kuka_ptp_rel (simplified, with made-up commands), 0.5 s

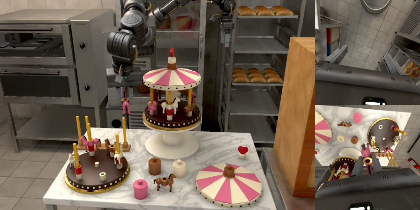R joints 3 132 -89 64 -26 78 -34, 26 -812 344, -3 21 -98, -99 -17 0, 25. L joints 131 -10 -115 70 -75 48 168, 527 -25 363, 0 0 -100, 0 100 0, 110. Torso joints 825. Base. Camera 137 -1786 755, 0 92 -40, 100 -1 -2

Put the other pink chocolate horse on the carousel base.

R: PTP_REL {A1 8.35, A2 -3.35, A3 -2.64, A4 -1.09, A5 -6.68, A6 -3.51, A7 9.11}
R: GRIP(22.7)
L: PTP_REL {A1 0.09, A2 0.01, A3 0.19, A4 0.19, A5 -0.05, A6 -0.08, A7 0.20}
